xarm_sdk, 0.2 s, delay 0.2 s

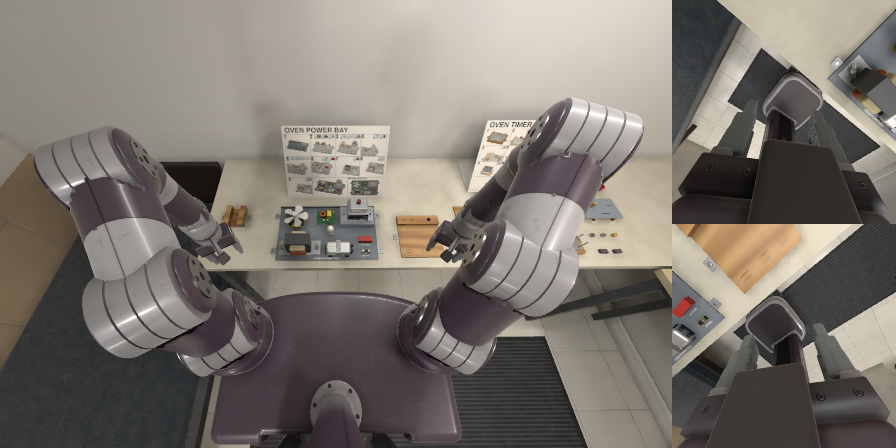R 308 -328 207, 0 0 -100, -47 -88 0, 70. L 307 326 207, 0 0 -100, 47 -88 0, 64. Base. Camera 8 -1 906, 50 0 -87, -1 -100 0
right.set_servo_cartesian([308.5, -327.5, 206.9, -179.8, 0.1, -28.0])
right.set_gripper_position(631)
left.set_servo_cartesian([307.1, 326.2, 207.0, -180.0, -0.2, 27.9])
left.set_gripper_position(577)
base.move(0.0, 0.0, 0.0)

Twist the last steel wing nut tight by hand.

finish()
